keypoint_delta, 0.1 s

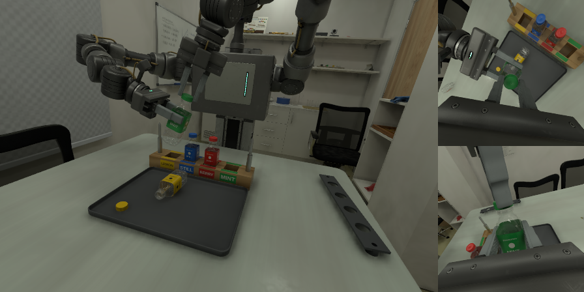R -89 117 553, 92 34 -20, -22 3 -97, 45. L -74 54 548, -32 94 10, 95 32 9, 30. Base. Camera 370, 3 33 94, 100 -9 0

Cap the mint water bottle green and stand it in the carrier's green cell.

R501500500505500524494501475 L500500500473491498528509503 B500500500
